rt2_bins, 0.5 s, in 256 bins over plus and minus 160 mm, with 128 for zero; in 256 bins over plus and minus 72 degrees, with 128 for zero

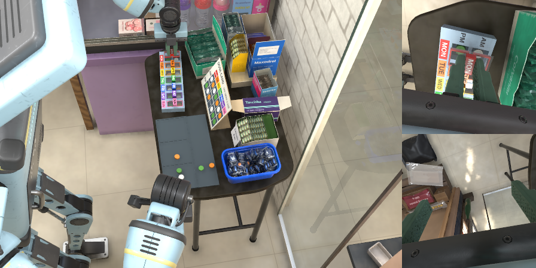R 400 -164 949, 0 0 -100, 0 100 0, 110. L 412 574 759, 0 0 -100, 100 1 0, 12. Base. Camera 415 -580 2066, 5 52 -85, 100 -6 2

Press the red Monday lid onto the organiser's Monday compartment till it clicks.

0 128 128 128 128 128 128 0 129 128 114 128 128 128 235 128 128 128
